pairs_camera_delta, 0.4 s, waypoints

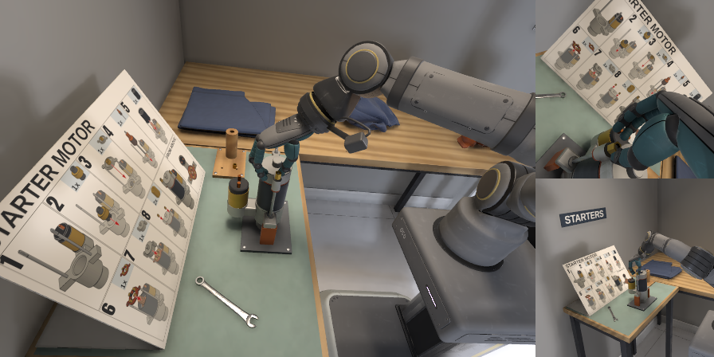R 7 -9 484, -11 72 68, -99 -10 -5, 16, tips 5 24 104, 20 52 105, 5 52 105. Base. Camera 516, 12 -73 -68

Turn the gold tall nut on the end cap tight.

position x=+24 y=-2 z=+6 rotation rx=-0.1 ry=-0.1 rz=-0.1 grip=-2 thumb thumb_x=+9 thumb_y=+3 thumb_z=+0 index index_x=+0 index_y=+0 index_z=-1 middle middle_x=+0 middle_y=+1 middle_z=+0 | base forward=+0 left=+0 turn_left=+0.1
